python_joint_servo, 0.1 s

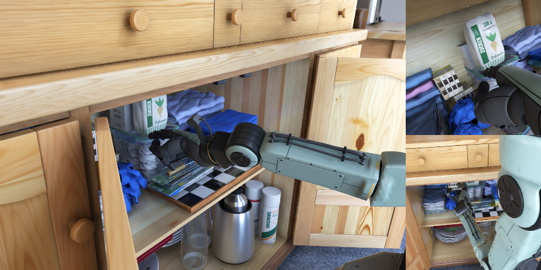R joints 73 7 89 -27 -32 94, 260 -645 142, 57 -62 -55, -70 -71 8, 0, tips 35 99 103, 32 166 123, 7 48 77, -13 45 71. Torso joints 325. Camera 726 -98 497, -72 -59 -37, -64 77 2
arm.servo_j([1.270, 0.121, 1.547, -0.472, -0.562, 1.646])
arm.gripper.move(0.000)
arm.move_thumb(0.035, 0.099, 0.103)
arm.move_index(0.032, 0.166, 0.123)
arm.move_middle(0.007, 0.048, 0.077)
arm.move_ring(-0.013, 0.045, 0.071)
torso.move(0.325)

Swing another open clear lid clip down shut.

arm.servo_j([1.358, 0.088, 1.614, -0.306, -0.558, 1.464])
arm.move_index(0.033, 0.162, 0.127)
arm.move_middle(0.007, 0.048, 0.078)
